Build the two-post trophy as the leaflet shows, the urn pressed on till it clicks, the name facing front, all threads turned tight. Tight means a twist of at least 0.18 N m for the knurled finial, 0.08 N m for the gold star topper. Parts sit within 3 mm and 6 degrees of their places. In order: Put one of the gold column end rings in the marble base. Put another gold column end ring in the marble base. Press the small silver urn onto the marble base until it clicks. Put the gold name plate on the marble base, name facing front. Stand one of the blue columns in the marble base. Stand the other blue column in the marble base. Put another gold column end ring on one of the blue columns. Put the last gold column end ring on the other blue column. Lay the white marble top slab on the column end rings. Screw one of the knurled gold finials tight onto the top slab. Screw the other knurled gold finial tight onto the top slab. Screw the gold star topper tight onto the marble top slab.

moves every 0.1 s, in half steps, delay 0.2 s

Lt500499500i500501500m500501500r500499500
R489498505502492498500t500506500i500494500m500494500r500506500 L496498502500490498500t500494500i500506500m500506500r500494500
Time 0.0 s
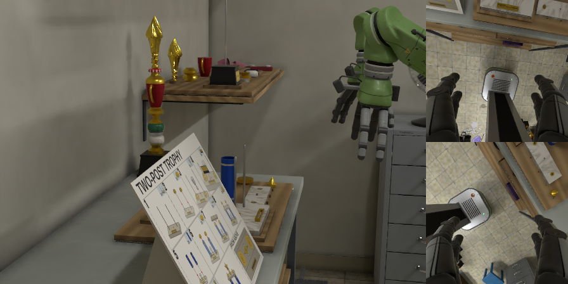C510 R600566682492599486429504570126t518426647i518574647m482574647r482426647e675532674 L584567601492599510511491599126t518574647i518426647m482426647r482574647e657536577

R467494514506482495500t500512500i500489500m500489500r500511500 L487494507500474496500t500488500i500512500m500512500r500488500
R444490520510470495500i500489500m500489500r500511500 L475492511499458494500t500488500i500512500m500512500r500488500
R428488526513458494500t500509499i500490499m500490499r500511499 L467490514499448492500t500491500i500511500m500511500r500489500
R419486531517442494500t500506500i500489500m500489500r500511500 L464488518499438492500t500494500i500511500m500511500r500489500
R415484531519430494500t500505500i500489500m500489500r500511500e403480511 L460486520501428490500t500495500i500511500m500511500r500489500
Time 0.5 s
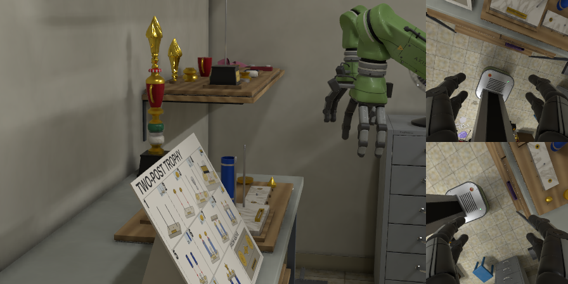C510 R590565686499600491416504554107t518439647i518561647m482561647r482439647e661528677 L580565603494600507483492598105t518561647i518439647m482439647r482560647e650535578

R421480531522424498500t500506500i500488500m500488500r500512500 L458484519503424490500t500495500i500511500m500511500r500489500
R433480528522420502500t500507500i500489500m500489500r500511500 L458484519505422491500t500494500i500511500m500511500r500489500
R446482524521418506500t500508500i500489500m500489500r500511500e464500498 L460484519505422493500t500493500i500511500m500511500r500489500
R458482519517420508500t500508500i500489500m500489500r500510500 L460484520507422493500t500492500i500511500m500511500r500489500
R466482518515420508500t500508500i500495500m500495500r500505500 L460486520509422493500t500491500i500505500m500505500r500495500
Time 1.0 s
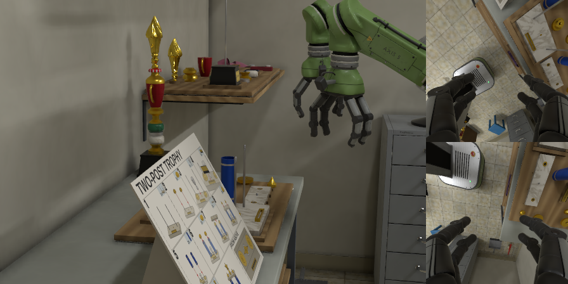C510 R570561694501599511401503487080t518449647i518545647m482545647r482456647e642523679 L568562609498600507423494564080t518552647i518456647m482456647r482544647e636530583

R473484515513418511500t500509500i500495500m500495500r500504500e504520500 L460486519510422495500t500491500i500504500m500504500r500496500e475498507
R479486514511420511500t500509500i500498500m500498500 L458488519510422497500t500491500
R487488513509424511500t500502500i500492499m500492499r500508499 L458488519512422499500t500499500i500508499m500508499r500492499
R491486511507432511500t500510498i500480496m500480496r500521496 L458486519512422499500t500490498i500520496m500520496r500480496
R493490507505442510500t500502500i500498500m500498500r500502500 L460488519512422501500t500498500i500502500m500502500r500498500
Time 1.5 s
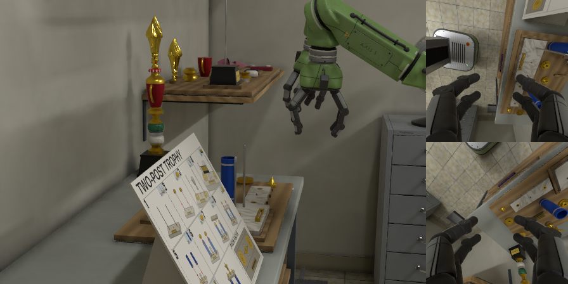C510 R562556699480597515440500420059t518460647i518535646m482535646r482465646e643527679 L555558615495599515401497489059t518540647i518465646m482465646r482535646e625530586

R495492507505454508500i500506501m500506501r500495501 L462490520510422503500t500498500i500494501m500494501r500506501e479512508
R496494504503464506500i500511502m500511502 L462492520511422505500e487502509
R500494504500478504500 L462492520511424505500e487502509
L464492520509428507500i500498500m500498500r500502500
L466492518507434507500
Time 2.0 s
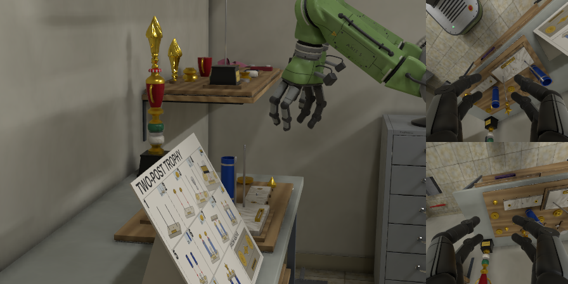C510 R560555700471595509470500405057t518463647i518536647m482536647r482464647e647528680 L545556620483597516427499431058t518537647i518464647m482464647r482536647e619533588

R502500498500500500500r500499500 L471494513507444507500
L479496510505456508500
L485496508503466506500
R502498500 L493496507502480504500
hold
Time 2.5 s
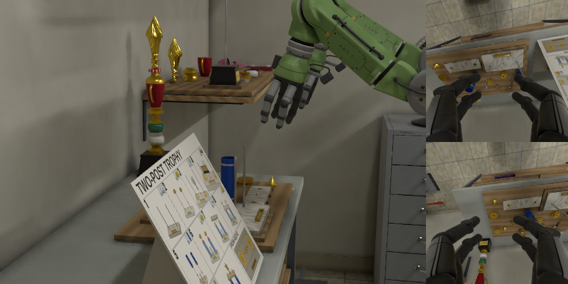C510 R560555700471595509471500404058t518463647i518536647m482536647r482463647e647528680 L537555624472595510467500406058t518537647i518463647m482463647r482537647e615537592

L502498500500498500500
Re496512500
hold
hold
hold
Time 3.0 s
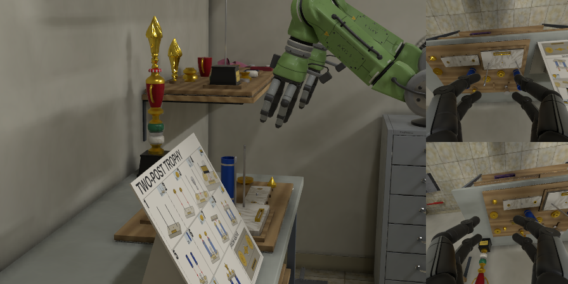C510 R560555700471595509471500404058t518463647i518536647m482536647r482463647e646529680 L536555624471595509471500404058t518537647i518463647m482463647r482537647e614537593

hold
R504498500
R506496497 L504498498
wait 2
R502500500 L502498500
hold
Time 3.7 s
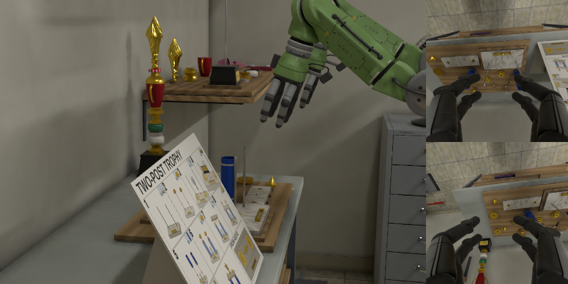C510 R560555700471595509471500404058t518463647i518536647m482536647r482463647e647529680 L537555624471595509471500404058t518537647i518463647m482463647r482537647e615537593

B501500501
R502498500 B508502504
B521505511
B533507517
B540509521
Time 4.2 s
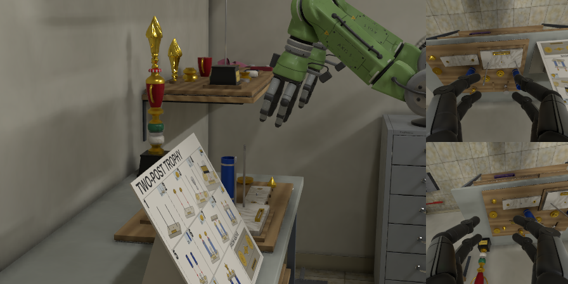C510 R557554699470595509472500404058t518463647i518536647m482536647r482463647e642529680 L534554622470595508472500404058t518537647i518463647m482463647r482537647e611537592

B542510522
B539509521
B530507516
B516504509
hold
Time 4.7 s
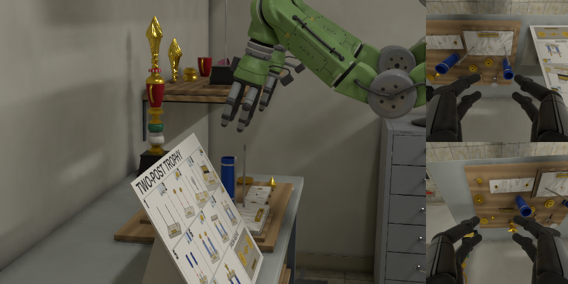C510 R527556691471595506479500402058t518463647i518536647m482536647r482463647e617529678 L510556612471595506479500402058t518537647i518463647m482463647r482537647e593537588

hold
hold
hold
hold
hold
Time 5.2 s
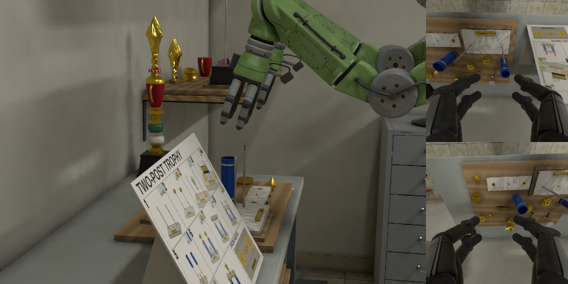C510 R529554690470595506480500402058t518463647i518536647m482536647r482463647e616529678 L513554612470595506480500402058t518537647i518463647m482463647r482537647e592537588

hold
hold
hold
hold
R500496500 L500496500
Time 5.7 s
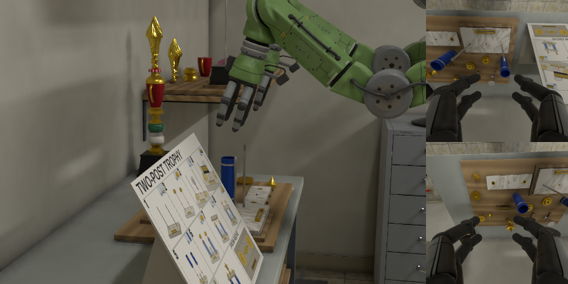C510 R528555690470595506480500402058t518463647i518536647m482536647r482463647e616529678 L511555612470595506480500402058t518537647i518463647m482463647r482537647e592537588

R498486500e496484500 L498486500e496484500
R500474500e498474500 L500474500e498474500
R502474500e500474500 L502472500e500474500
R506486500
hold
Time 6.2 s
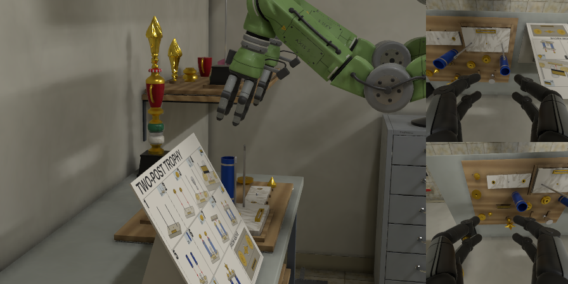C510 R527550690470595506480500402058t518463647i518536647m482536647r482463647e616524678 L511551612470595506480500402058t518537647i518463647m482463647r482537647e592532588

hold
hold
hold
L502498498
Lt500504501i500495501m500495501r500505501
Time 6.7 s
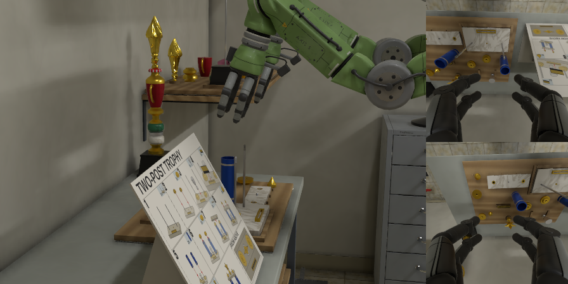C510 R528550690470595506480500402058t518463647i518536647m482536647r482463647e616524678 L511550612470595506480500402058t518537647i518463647m482463647r482537647e592532588

Lt500515503i500484503m500484503r500516503
Lt500526502i500472501m500472501r500528501
Lt500530499i500469499m500469499r500531499
Lt500520498i500477497m500477497r500523497
Lt500513498
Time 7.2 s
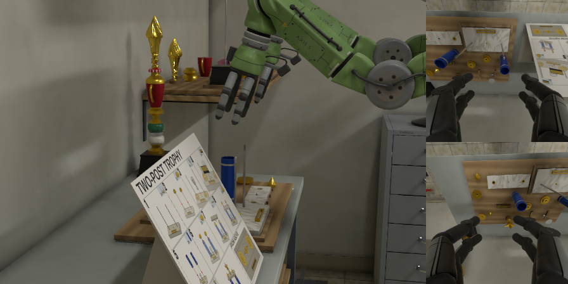C510 R528550690470595506480500402058t518463647i518536647m482536647r482463647e616524678 L511550612470595506480500402107t518562649i518438649m482438649r482562649e592532588

Lt500507499
Lt500504499
R502500500 L502500500t500496500i500502500m500502500r500498500
R508510510500502500500 L498510508t500488500i500508500m500508500r500492500
R516520524500506502500 L490524520500498500500t500488500i500512500m500512500r500488500
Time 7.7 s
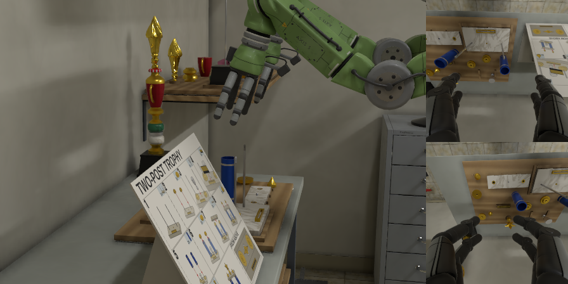C510 R528550690470595506480500402058t518463647i518536647m482536647r482463647e616524678 L511550612470595506480500402126t518574647i518427647m482427647r482573647e592532588

R523530538500508502500 L484534530500496500500t500490499i500511499m500511499r500489499
R529538548500510502500 L481538536500496502500t500493499i500511499m500511499r500489499
R533546555502512502500 L475540544500494502500t500494500i500511500m500511500r500489500
R537552559502512502500 L471538552500494502500t500495500i500512500m500512500r500488500
R537552559500512502500 L465534561502494502500t500494500i500513499m500513499r500487499
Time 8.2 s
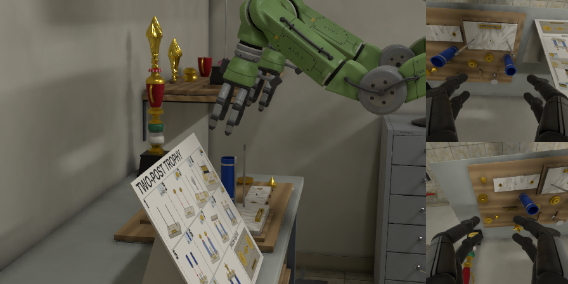C510 R535560702469595509471500404058t518463647i518536647m482536647r482463647e622530679 L505560621470595504484499401096t518557647i518446646m482446646r482554646e588536592

R535548557500512502500e524534504 L461530567502494504500t500493500i500512495m500512495r500488495e482500518
R529542552502512502500 L459526569502494504500t500492500i500512490m500512490r500488490
R527536542502510502500 L461524567500494502500t500492500i500506493m500506493r500494493
R523528534502508500500 L465536559500494502500t500491496i500504493m500504493r500496493
R516520526502506500500 L471556550502492504500t500491492i500502496m500502496r500498496
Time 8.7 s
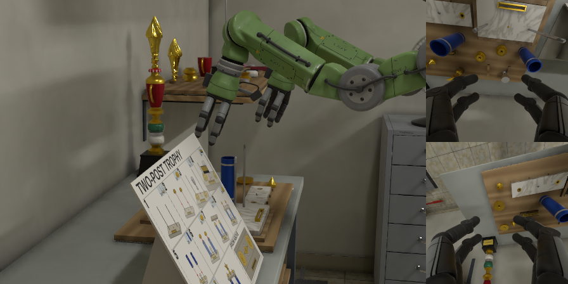C510 R542571715468594512462499407058t518463647i518536647m482536647r482463647e630537680 L495568637469595503489499401069t518548647i518463639m482463639r482537639e580534601

R508510512 L479570540502492504500t500491490
R506502502 L482576530502494504500t500495493
L486578524502496502500t500496497i500502499m500502499r500498499
L488576520502494502500t500497502i500507499m500507499r500493499
L490572516502494504500t500500499i500499500m500499500r500501500
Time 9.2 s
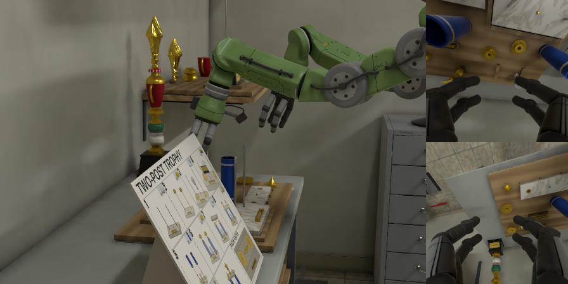C510 R544574719469594514460500408058t518463647i518536647m482536647r482463647e631539680 L489586648468595501495499400055t518536637i518465635m482465635r482535635e575534607

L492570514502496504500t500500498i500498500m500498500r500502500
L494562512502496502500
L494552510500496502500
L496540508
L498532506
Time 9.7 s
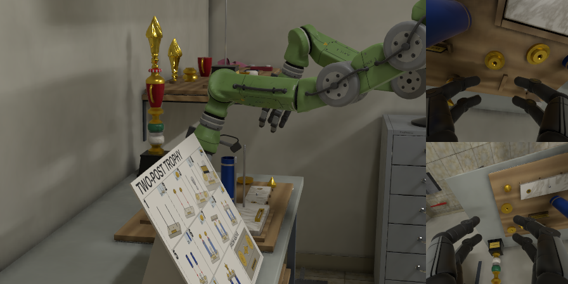C510 R544574719469594514460500408058t518463647i518536647m482536647r482463647e631539680 L486605653466594499500499400054t518535635i518465634m482465634r482535634e572533611

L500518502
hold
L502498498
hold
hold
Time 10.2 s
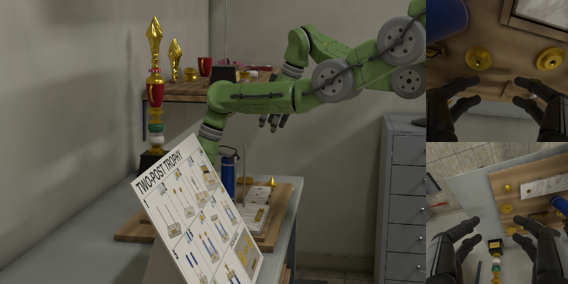C510 R544574719469594514460500408058t518463647i518536647m482536647r482463647e631539680 L486608654466594500500500400054t518535635i518465634m482465634r482535634e570532612

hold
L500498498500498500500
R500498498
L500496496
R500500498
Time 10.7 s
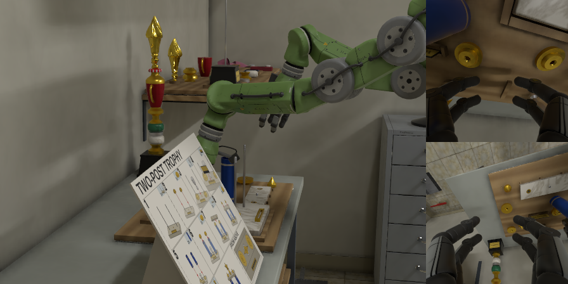C510 R544574719469594514460500408058t518463647i518536647m482536647r482463647e631539680 L485608654466594499501500400054t518535635i518465634m482465634r482535634e570532613

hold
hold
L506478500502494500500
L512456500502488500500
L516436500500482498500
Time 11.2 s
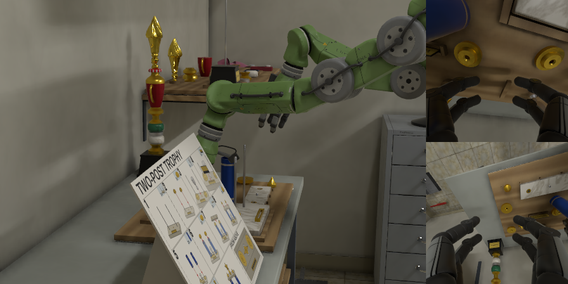C510 R544575719469594514460500408058t518463647i518536647m482536647r482463647e631539680 L486607653466594499503500400054t518535635i518465634m482465634r482535634e571533612

L520426498500476496500
L522412500500472496500
L526406500500468494500
L532400501502464492500
L540404501502464490500
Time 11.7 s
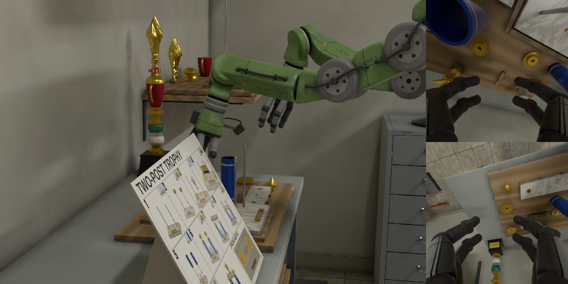C510 R544575719469594514460500408058t518463647i518536647m482536647r482463647e631539680 L492584653470595492528501404054t518535635i518465634m482465634r482535634e573531613

L554414501504462486500
L570430501508458482500
L584464501512460480500
L592502500514462478500
L586536501512462480500
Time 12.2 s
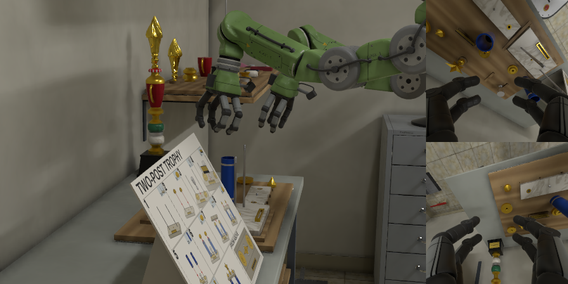C510 R544575719469594514460500408058t518463647i518536647m482536647r482463647e631539680 L509567654486599492559502420054t518535635i518465634m482465634r482535634e576526614

L572554501512464484500
L556562499510470488500
L540558499508476492500
L528546500506482494500
L522534498504488496500
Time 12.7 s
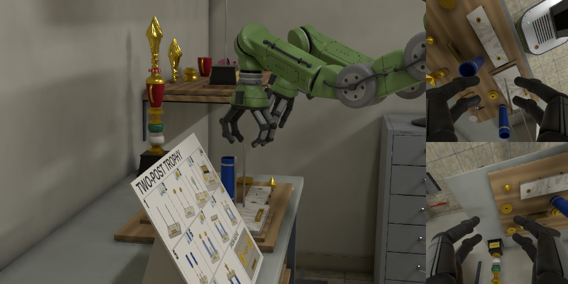C510 R544575719469594514460500408058t518463647i518536647m482536647r482463647e631539680 L525581655498600499579501439054t518535635i518465634m482465634r482535634e584537609

L514518498502494498500
hold
hold
hold
B503500500
B512500500
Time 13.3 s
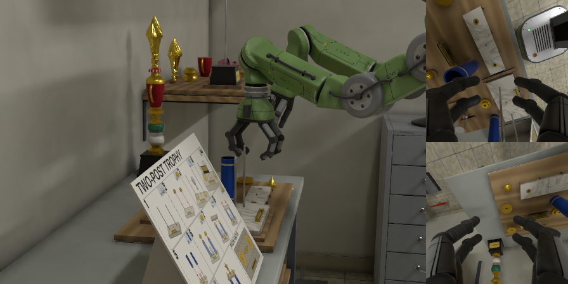C510 R544575719469594514460500408058t518463647i518536647m482536647r482463647e631539680 L527585655500600500582500443054t518535635i518465634m482465634r482535634e586540607

R500498498 B524499500
B535499499
L490506500 B543499499
B547499499
B547499500
